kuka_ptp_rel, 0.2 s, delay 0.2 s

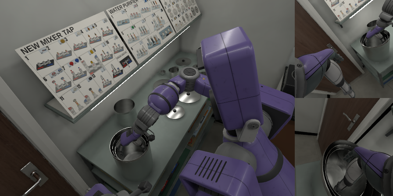R joints 128 5 -91 98 -111 66 -126, 464 176 139, -3 -2 -100, 71 70 -4, 88, tips 15 -5 124, 21 99 126, 4 99 125, -12 100 121. L joints 6 75 84 126 97 -111 23, 304 408 301, 0 0 -100, -100 0 0, 96, tips 15 12 123, 21 -106 124, 4 -106 125, -13 -107 122. Torso joints 362. Base. Camera 65 436 847, 53 -54 -65, -78 -62 -11

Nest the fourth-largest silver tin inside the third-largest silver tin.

R: PTP_REL {A1 3.21, A2 0.35, A3 3.04, A4 -2.02, A5 3.81, A6 2.56, A7 -2.44}
R: GRIP(84.9)
R: SET_thumb({thumb_x -0.1, thumb_y 3.2, thumb_z 0.1})
R: SET_index({index_x -0.1, index_y -2.1, index_z 0.0})
R: SET_middle({middle_x 0.0, middle_y -3.2, middle_z 0.0})
R: SET_ring({ring_x 0.1, ring_y -3.1, ring_z 0.1})
